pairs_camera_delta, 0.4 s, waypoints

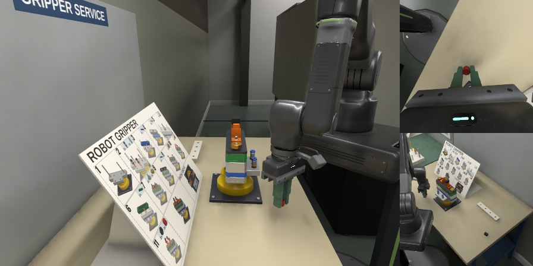R 210 175 646, 3 95 32, -82 21 -53, 17. Base. Camera 1201, -3 -95 -32

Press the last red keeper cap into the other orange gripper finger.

position x=-43 y=-140 z=-11 rotation rx=+0.9 ry=+22.5 rz=+7.3 grip=-17
